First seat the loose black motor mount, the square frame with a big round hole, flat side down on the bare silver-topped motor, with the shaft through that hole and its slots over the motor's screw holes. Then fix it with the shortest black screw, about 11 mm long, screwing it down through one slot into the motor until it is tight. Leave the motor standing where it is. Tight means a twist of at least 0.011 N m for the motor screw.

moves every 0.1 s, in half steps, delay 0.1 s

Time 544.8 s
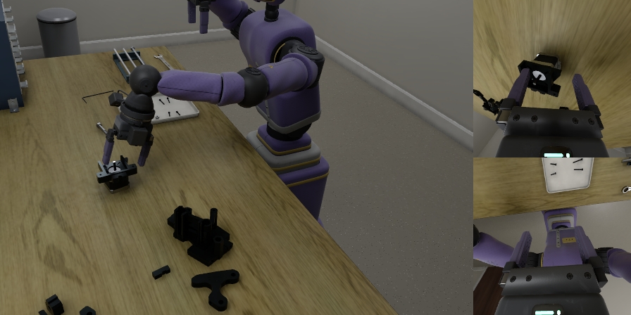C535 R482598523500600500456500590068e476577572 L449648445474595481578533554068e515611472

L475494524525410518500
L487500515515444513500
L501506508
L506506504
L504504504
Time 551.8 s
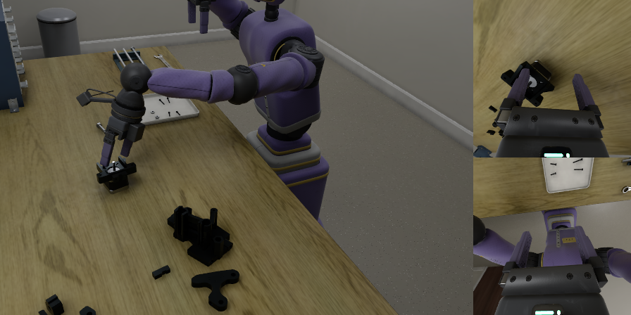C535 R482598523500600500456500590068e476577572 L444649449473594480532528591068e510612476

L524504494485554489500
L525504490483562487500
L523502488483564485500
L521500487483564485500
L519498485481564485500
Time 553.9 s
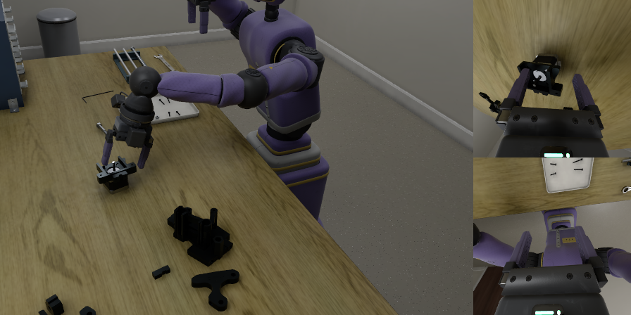C535 R482598523500600500456500590068e476577572 L448649445473594480577533555068e515612472

L480496527525412518500
L479496521521420519500
L487500515513450511500
L499504508
L504504504
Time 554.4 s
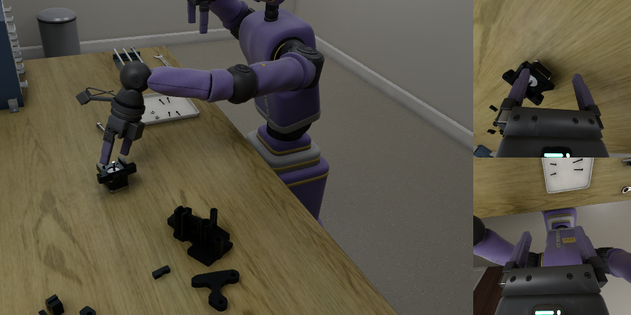C535 R482598523500600500456500590068e476577572 L443649449474594480531528591068e510612477

L506504504
hold
L504500506500500500500
hold
hold
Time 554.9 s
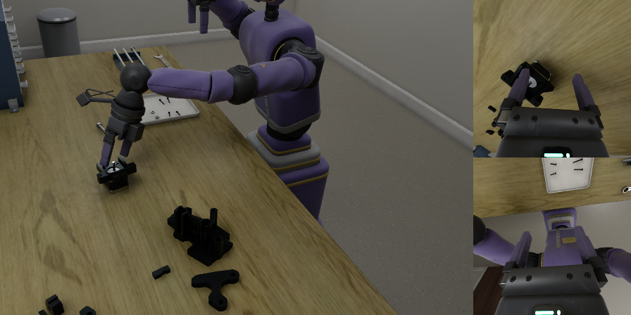C535 R482598523500600500456500590068e476578572 L443649449473594480531528591068e510612477

L514502501494526494500
L524504496485552489500
L526502492483562487500
L525502488483566485500
L523500484481566485500
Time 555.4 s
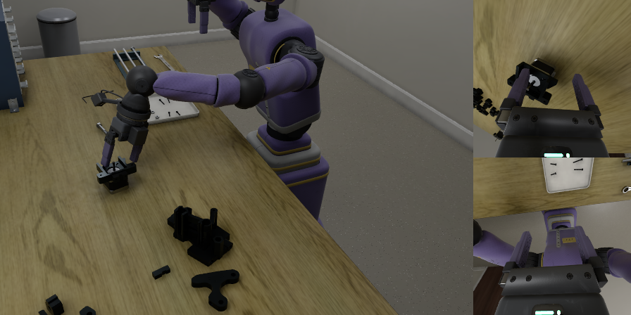C535 R482598523500600500456501590068e476578572 L447650447473594480564533569068e514613473

L519500485481564485500
L515498483483564485500
L513496483483560487500
L507496491489536491500
L504498500496512496500
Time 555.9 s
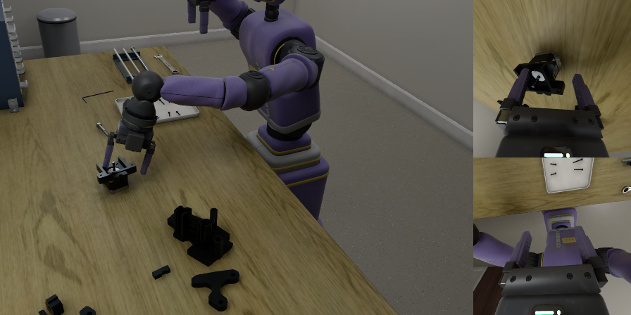C535 R482598522500600500456500590068e476578572 L451650441473594480594531516068e516612471

hold
hold
hold
hold
L504500506
L505500508
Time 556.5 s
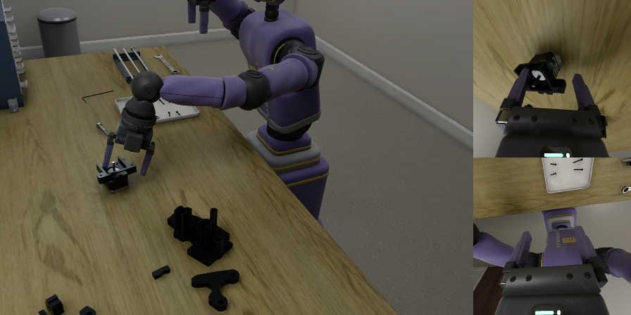C535 R482598523500600500456500590068e476578572 L451650441473594480594530514068e516612471

hold
L504500506
hold
hold
L504496504
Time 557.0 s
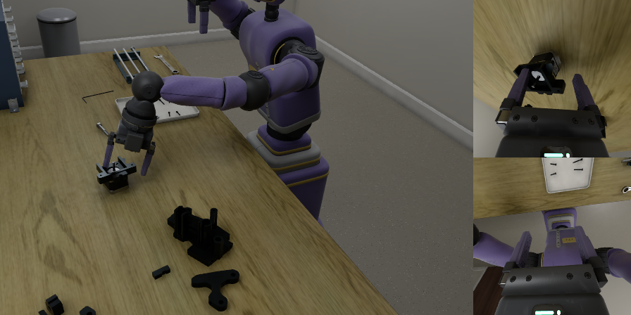C535 R482598523500600500456500590068e476578572 L451650441473594480594530514068e516612471

L502494502
L502492502
L502492506502494502500
L499494518511462507500
L494500530519430515500
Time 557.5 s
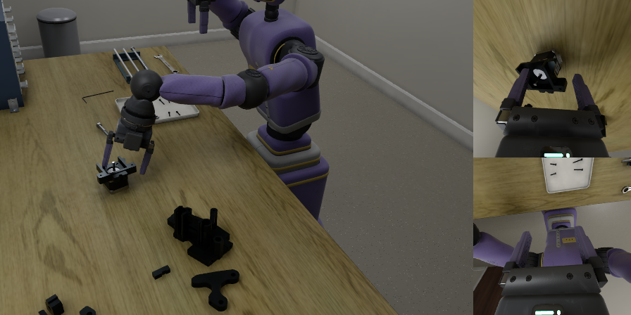C535 R482598523500600500456500590068e476578572 L450649441473594481594530516068e515612472

L488500535523416519500
L484498531523414519500
L480496525525414518500
L479496521523418519500
L489500515513450511500
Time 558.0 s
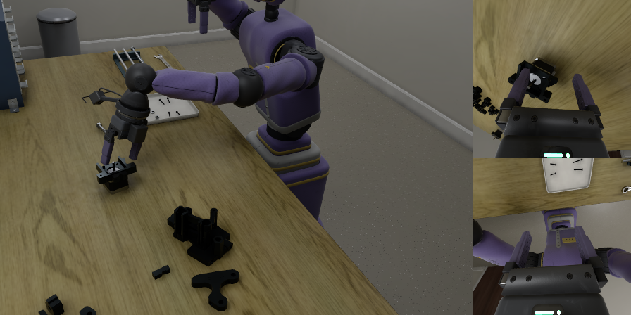C535 R482598523500600500456500590068e476577572 L446649448473594481550531581068e512612475

L498504506504484504500
L504504504
L506502506
L506502504
hold
